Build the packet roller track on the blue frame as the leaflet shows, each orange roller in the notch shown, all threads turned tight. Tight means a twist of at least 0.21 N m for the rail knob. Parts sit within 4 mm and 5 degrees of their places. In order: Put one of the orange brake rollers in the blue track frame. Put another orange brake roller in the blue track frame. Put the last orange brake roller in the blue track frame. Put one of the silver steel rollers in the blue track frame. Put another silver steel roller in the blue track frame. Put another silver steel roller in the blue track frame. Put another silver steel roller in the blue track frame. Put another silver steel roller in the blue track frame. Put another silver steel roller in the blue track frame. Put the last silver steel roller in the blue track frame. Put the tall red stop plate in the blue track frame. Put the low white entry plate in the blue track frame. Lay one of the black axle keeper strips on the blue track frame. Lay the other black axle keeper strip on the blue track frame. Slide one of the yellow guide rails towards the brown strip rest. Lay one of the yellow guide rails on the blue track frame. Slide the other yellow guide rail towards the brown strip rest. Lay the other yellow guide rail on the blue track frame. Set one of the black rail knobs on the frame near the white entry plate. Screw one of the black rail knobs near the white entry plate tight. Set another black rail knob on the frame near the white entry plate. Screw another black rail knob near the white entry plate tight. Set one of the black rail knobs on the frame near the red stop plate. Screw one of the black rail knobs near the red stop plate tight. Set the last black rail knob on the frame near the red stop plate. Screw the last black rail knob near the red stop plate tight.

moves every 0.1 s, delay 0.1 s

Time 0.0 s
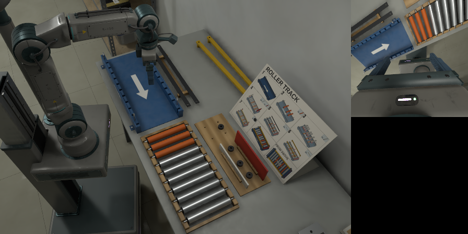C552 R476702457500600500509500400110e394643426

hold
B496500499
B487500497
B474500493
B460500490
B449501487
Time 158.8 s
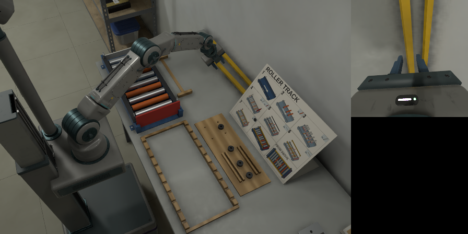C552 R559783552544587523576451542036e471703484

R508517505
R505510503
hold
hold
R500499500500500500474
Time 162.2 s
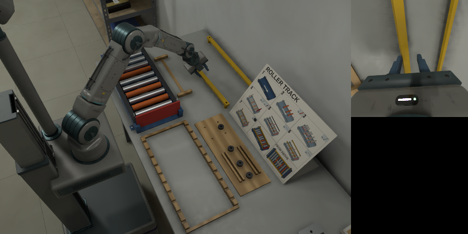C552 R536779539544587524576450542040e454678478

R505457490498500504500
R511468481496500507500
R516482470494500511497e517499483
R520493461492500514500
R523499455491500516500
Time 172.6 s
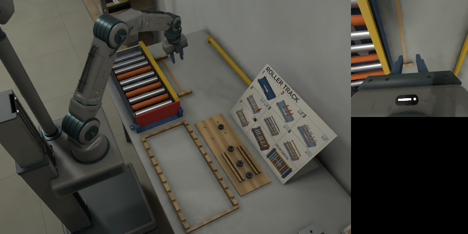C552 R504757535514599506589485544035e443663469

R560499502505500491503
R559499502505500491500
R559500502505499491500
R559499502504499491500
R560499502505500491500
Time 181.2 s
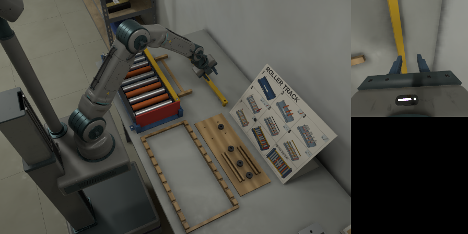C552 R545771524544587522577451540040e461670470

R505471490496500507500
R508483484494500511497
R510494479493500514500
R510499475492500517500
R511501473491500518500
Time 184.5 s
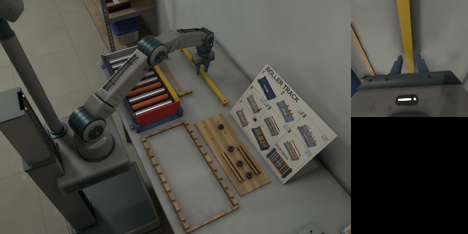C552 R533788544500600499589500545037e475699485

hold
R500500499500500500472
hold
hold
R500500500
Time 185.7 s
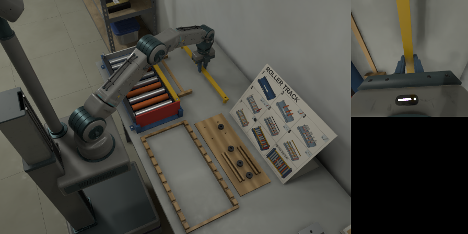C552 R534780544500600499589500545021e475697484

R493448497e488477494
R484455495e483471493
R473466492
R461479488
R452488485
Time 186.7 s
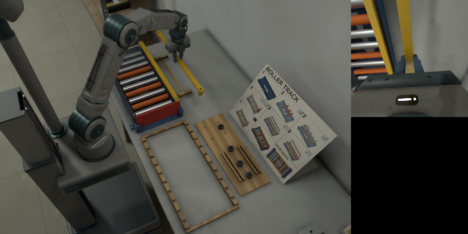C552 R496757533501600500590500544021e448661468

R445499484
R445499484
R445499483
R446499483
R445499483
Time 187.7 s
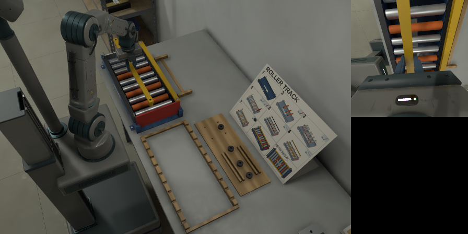C552 R444757518501600500590500544021e424647449

R484508495
R493506498
R497503499
hold
hold
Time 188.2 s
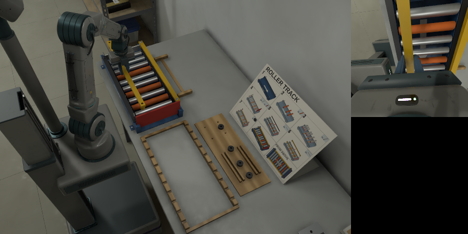C552 R437760516500600500590500544021e422646448

hold
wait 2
R495500497
R489501494
R482502491
R479502490
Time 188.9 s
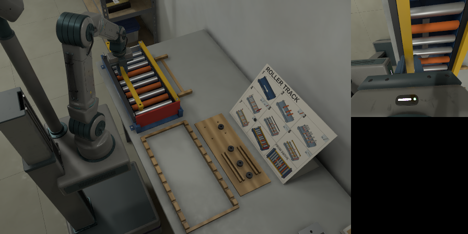C552 R435760514500600500590500543021e421646447

R482502491
R486501493
R493500496
R496499498
hold
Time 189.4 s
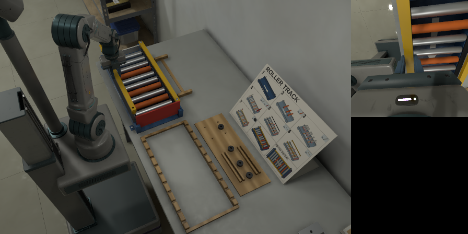C552 R427761511500600500590500544021e419645444

hold
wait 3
R500504500
R501507500
R501508500
R500506500
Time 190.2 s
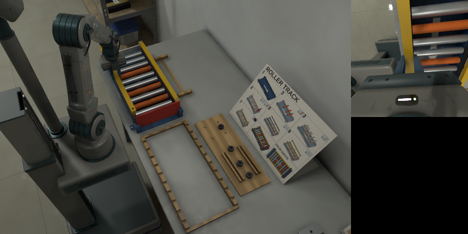C552 R427763511500600500590500544021e419645446

R500504500
R500502500
hold
hold
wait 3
R500505499
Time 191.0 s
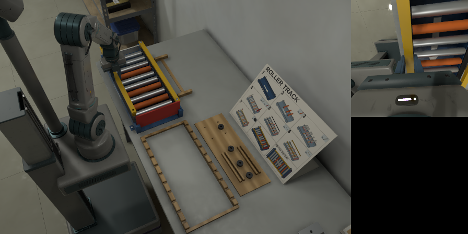C552 R427765511500600500590500544021e420646447

R500511499
R500517500
R500518500
R500516500
R500510499
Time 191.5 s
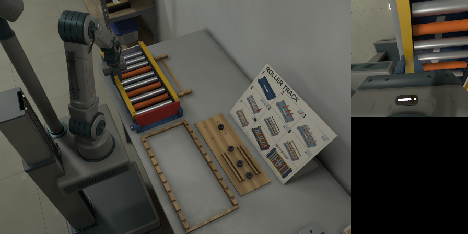C552 R427772511500600500590500544021e421647451

R500505499
hold
hold
hold
R500499500500500500511
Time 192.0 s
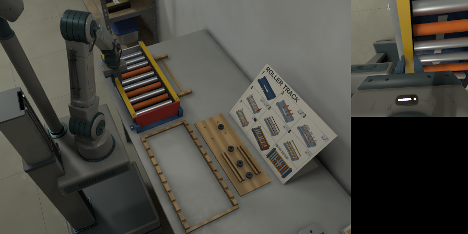C552 R427774511500600500590500544021e422648454

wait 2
R500500500
R500499500
R500492500
R501484500
R505475498
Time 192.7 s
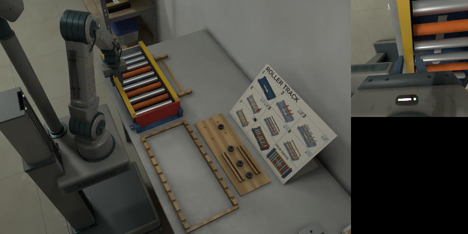C552 R427773511500600500590500544032e422648453

R511471495
R522475490500501500500
R534483486
R544492482500502500500
R550497480499502500500
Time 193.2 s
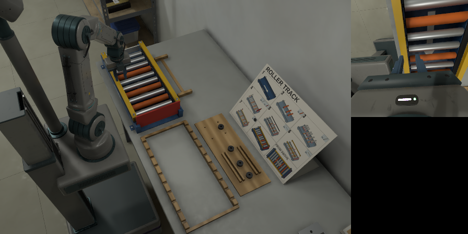C552 R436761507500600500590500543032e420645442

R553500479499502499500
R554500479500502499500
R553500478500502500500
R553500478500503500500
R553501478
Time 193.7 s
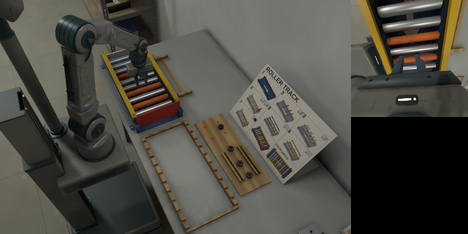C552 R462760496500600500592500540032e425645440

R553500478500502499500
R553500478500502499500e517505508
R553500478500503499500
R553500479
R553500478500502500503
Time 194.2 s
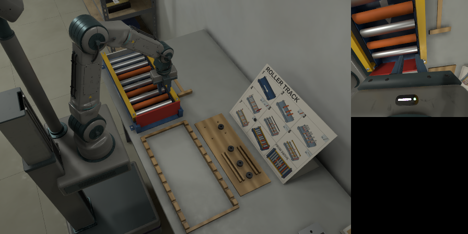C552 R489760485500600500593500536032e434647443

R553500478499502500500
R553500479500503500500
R553500479
R553500478500502499500
R553500478500502499500
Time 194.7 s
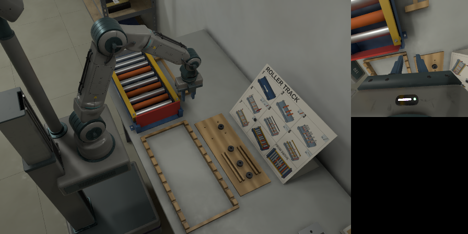C552 R519760473499600500595501532035e452654447

R552500479500503499500
R552500479
R549501480500502500500
R541506483
R531511487500501500500
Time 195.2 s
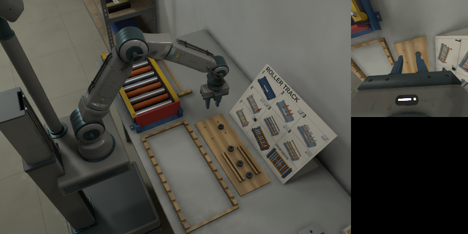C552 R542761463499600500596501529035e465662447

R518514493500501499500
R509515497
R503511499
R501506499
hold
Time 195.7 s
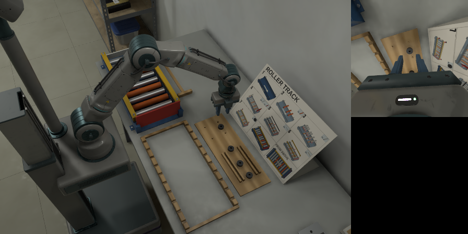C552 R551767459500600500596500527035e474668446

hold
hold
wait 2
R500507498
R501516496
R502528494e510511504
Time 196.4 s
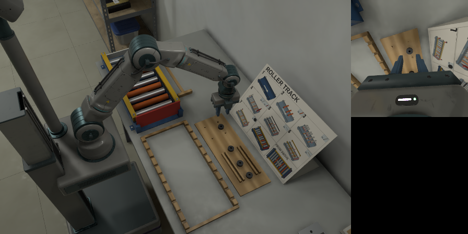C552 R551768459500600500596500528035e474668446

R502534493
R501535495
R501531496
R500526499
R500520500
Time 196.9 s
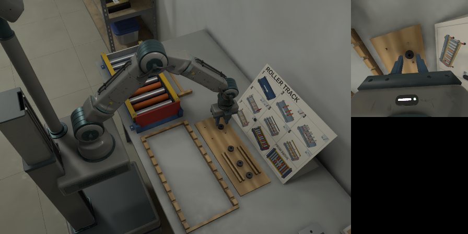C552 R552784456500600500596500528035e480674448

R500512500
hold
hold
R499499500500500500481
hold
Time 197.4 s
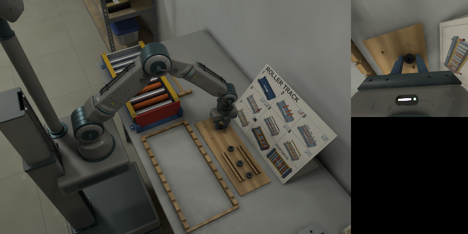C552 R552789456500600500596500528035e482677448

hold
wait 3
R500492500
R500481500
R500467500
R500457501
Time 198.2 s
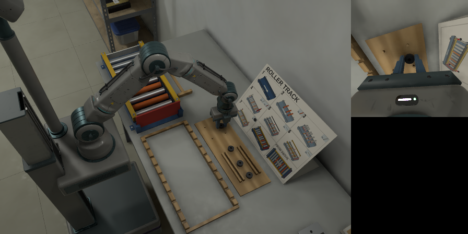C552 R552784456500600500596500528027e479673447

R497451504500498500500
R492452510500496500500
R484462520500491501500
R477474530499487501500e478484508
R470487538499483500500e477486512
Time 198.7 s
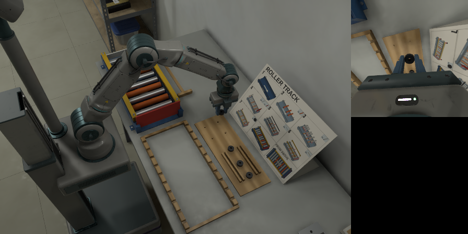C552 R549764460500600500594500533027e471666446

R465494544500481500500
R463499546500480500500
R463500546500480501500
R463500546500480500500
R464499547501480500500
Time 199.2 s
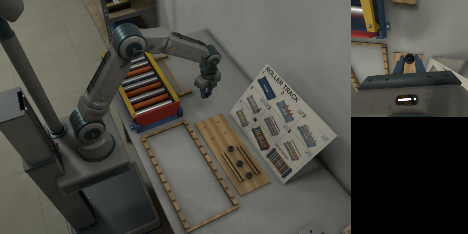C552 R532760482500600499578501562027e460660451

R463499547500480500500
R463500546500480501500
R463501546500480501500
R464500546501480500500
R464500546500480500500e489502517
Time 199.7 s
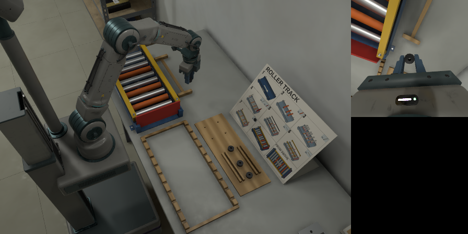C552 R513760506500600499552501586027e454658457

R463500546500479500500e490504519
R463500547500479500500
R464500546501480500500
R464500546501480500500
R463500546500480500500
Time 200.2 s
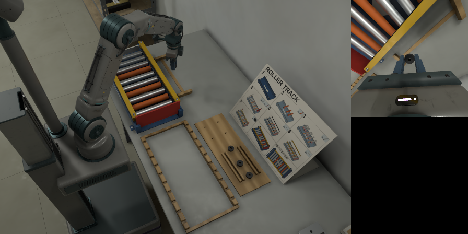C552 R495760530500600499518501598027e449660466

R463499547500480500500
R463500546500480500500
R464500546501480500500
R464500546501480500500
R463500546500480501500e491520530
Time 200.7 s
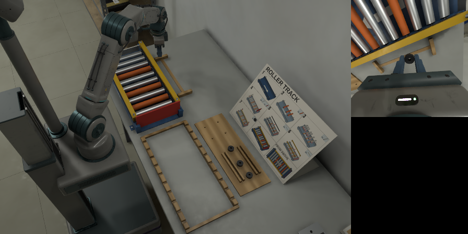C552 R476760553501600499482501598027e447667478

R464500546500480500500
R463500546501480500500
R465500544501481500500
R471501537500484500500
R477504530500487500500
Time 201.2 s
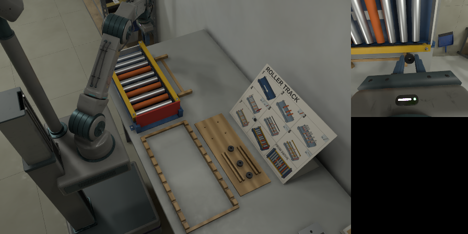C552 R458760577500600500449501586027e442679493

R486508518501492500500
R493511509501496500500
R497508503
R499504501500499500500
R500501500
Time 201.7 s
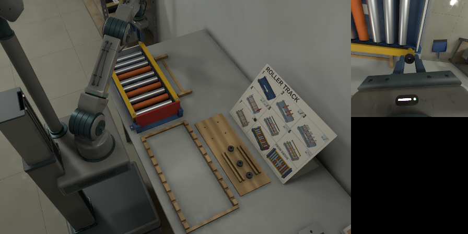C552 R451764586501600500438501578027e440687500

hold
hold
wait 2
R500503500
R500506500
R500508500
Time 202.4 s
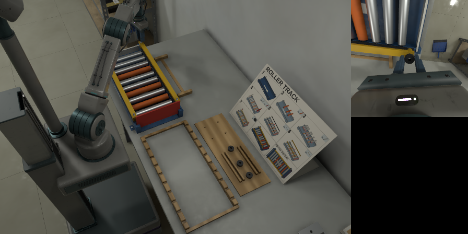C552 R451765586501600500438501578027e440687501

R500507500
R500505500
hold
hold
hold
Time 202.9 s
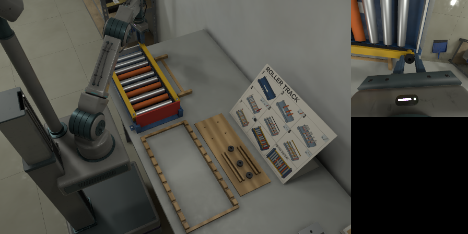C552 R451768586500600500438501578027e440688501

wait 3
R501500499500522500500
R501500499500544500500
R500500499500555500500
R500500499500556500500
R500500499500556500500
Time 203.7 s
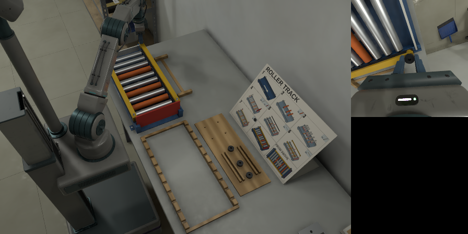C552 R451768586500600500491500600027e437688502

R500500499500556500500
R500500499500556500500
R501500499500556500500e485500504
R501500499499556500500
R501500500499556500500
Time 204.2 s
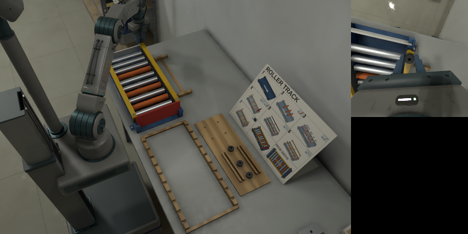C552 R451768586500600500584500554027e430687503

R501500500500556500500
R501500500500556500500
R501500500500556500500
R501500500500556500500
R501500500500556500500
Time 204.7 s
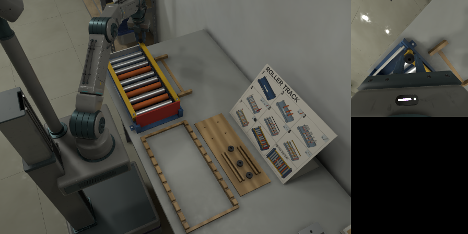C552 R451768586500600500595499469026e426688504

R501500500500556500500
R501500500500556500500
R501500500500553500500
R501500500500541499500
R501500500500528499500
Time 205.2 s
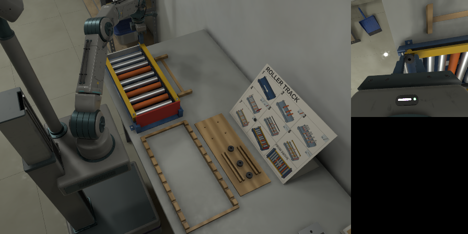C552 R451768586500600500525500403026e420689506

R501500500500520500500e492503502
R501500499500518500500
R501500499500518499500
R501500499500521499500
R501500499500533500500
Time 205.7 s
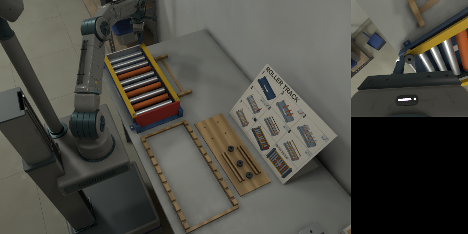C552 R451768586501600500489500401026e417690506

R501500499500546500500
R501500499500554500500
R501500499500556500500
R501500499500556500500
R501500499499556500500
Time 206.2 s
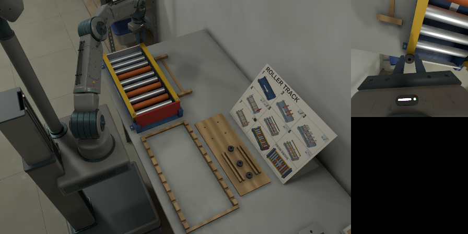C552 R451768586501600500421501439026e414691507

R501500499499556500500
R501500499500552500500
R501500499500534500500
hold
hold
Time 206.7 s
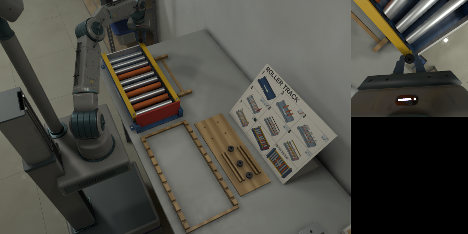C552 R451768586501600500401501514026e411694509

R501500499500500500500
hold
R501500499499496500510
R500500499499477500508
R499500500500457500500e503497499
R499500500501446500500
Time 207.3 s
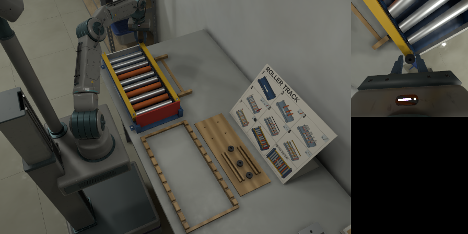C552 R451768586501600499400501494034e411694509

R499500500500444500500
R501499500500444500500
R501499500500443500500
R500500500500443500500
R500500500500444500500
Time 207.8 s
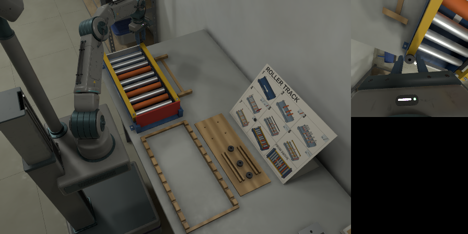C552 R451768586501600500450500413034e415691507

R500500500500444500500
R500499499500444500500
R500499499500443500500
R500500500500444500500e508498498
R500500500500444500500
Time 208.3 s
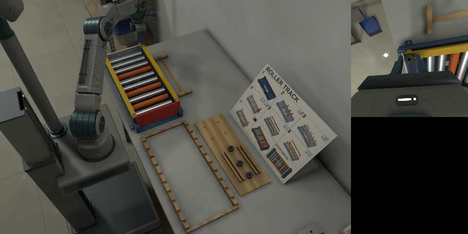C552 R451768586501600500546499411034e421688505

R499500500500444500500
R501499500500443500500
R501500500499443500500
R500500500500444500500
R499500499500444500500
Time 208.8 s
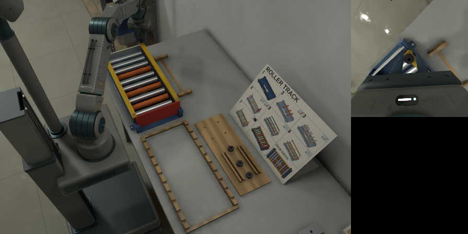C552 R451768586501600499600499490034e426688504

R500499499500444500500
R500499500500444500500
R500500500500444500500
R500500499500444500500e508501499
R500500499500444500500
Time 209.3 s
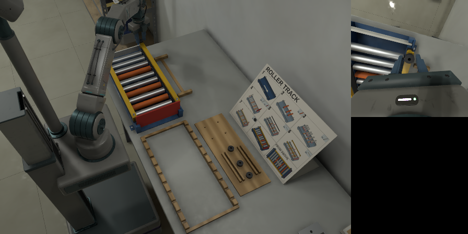C552 R451768586500600500555500584034e433687502

R500500500500443500500
R501500500500443500500
R500500500500444500500
R500500500500444500500
R500500500500444500500
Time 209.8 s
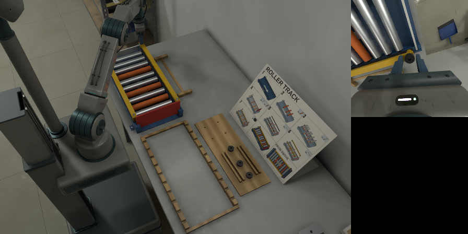C552 R450768586500600499469501595034e437688502

R501500500500444500500
R500500500500451500485
R500499499500488500500
R500500499500528500500
R500500499500551500500
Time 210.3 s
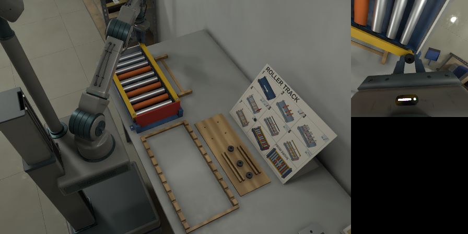C552 R450768586501600499420501560025e442689501

R500500499500557500500
R500500499500557500490e485496502
R500500500500557500500
R500500500500557500500
R500500500500556500500
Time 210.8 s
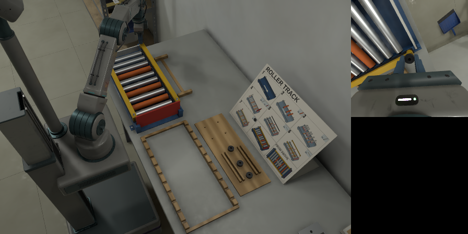C552 R451768586500600499507501600025e436688502

R500500500500556500500
R500500500500556500500
R500500500500557500500
R500500500500557500500
R500500500500556500500
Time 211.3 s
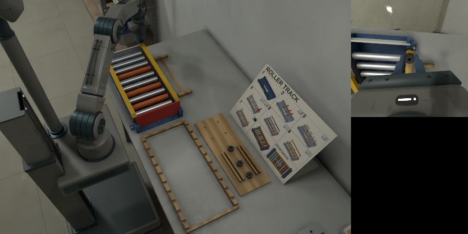C552 R451768586500600500587500549025e431688503

R501500500500556500500
R501500500500556500500
R501500500500557500500
R500500500500557500500e485502504
R500500500500556500500
